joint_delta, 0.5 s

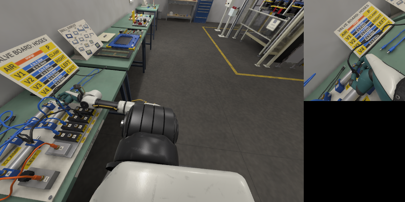R joints 8 41 90 61 -16 61, 594 -419 84, 71 67 -20, 69 -73 1, 1, tips 19 35 105, 19 57 107, 7 45 62, -10 43 56, -22 42 51. Torso joints 340. Base. Head -85 49. Camera 15 -82 577, 3 -65 -76, -100 -9 4

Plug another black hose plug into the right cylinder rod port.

R494506509479496530499t500519490i504480485m500501500r500500500l500500499 B500500500
